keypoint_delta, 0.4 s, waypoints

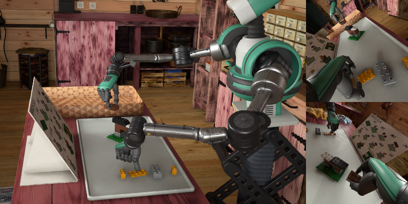R -155 588 1685, 18 98 -11, -54 0 -84, 14, tips 19 25 124, 16 65 125, 6 44 63, -10 41 57, -21 40 52. L -41 673 1278, 7 100 4, 39 1 -92, 27, tips 17 -18 106, 16 -76 108, 6 -43 74, -10 -40 66, -21 -39 60. Base. Camera 711, 1 32 95, 100 -4 0

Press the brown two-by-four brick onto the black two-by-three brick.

R525493438494498481507498507t502530489i504471488m500501499r499501499l500501499 L501500500501500495497500504t500500500i500501500m500500500r500500500l500500500 B500500500
